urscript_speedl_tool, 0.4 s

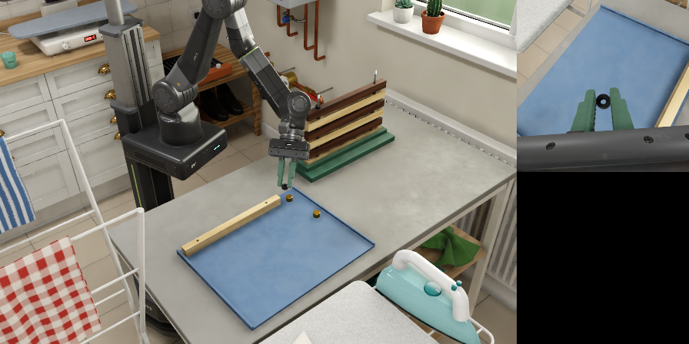R 37 948 1202, -17 74 -65, -97 0 25, 17. Base. Camera 1146, -2 60 80, 100 4 0

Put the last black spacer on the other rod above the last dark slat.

speedl(in_tool([-0.106, -0.079, -0.204, 0.28, 0.00, -0.31]), a=5)
rq_move(255)
set_base([0.000, 0.000, 0.000])
